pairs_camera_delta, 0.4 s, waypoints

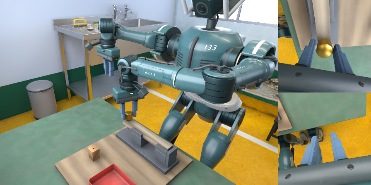R -138 -93 931, -2 89 46, -68 -34 64, 25. L -41 88 790, -2 89 45, -90 18 -39, 36. Base. Camera 563, 2 -89 -46

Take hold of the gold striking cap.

R: position x=+0 y=+0 z=+0 | L: position x=+0 y=+0 z=+0 rotation rx=-0.1 ry=+0.9 rz=+0.4 grip=-36 | base forward=+0 left=+0 turn_left=+0.0
